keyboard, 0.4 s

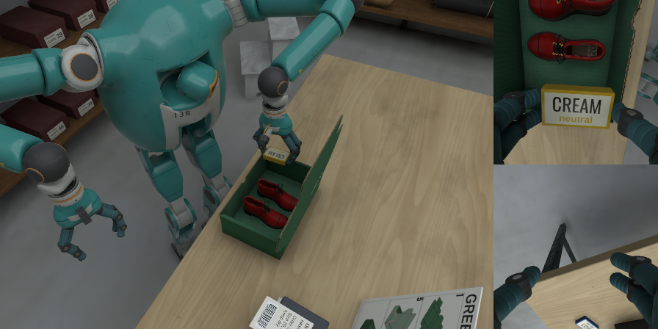R -334 704 397, 11 99 -12, 72 0 69, 72, tips 0 -45 146, 12 43 147, -12 43 147. L 75 742 691, 9 99 -4, -87 10 48, 65, tips 0 42 145, 12 -39 146, -12 -40 146. Base. Camera 1674, -1 75 66, 100 1 0

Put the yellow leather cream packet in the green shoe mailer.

L> d12 f36 s9 x15
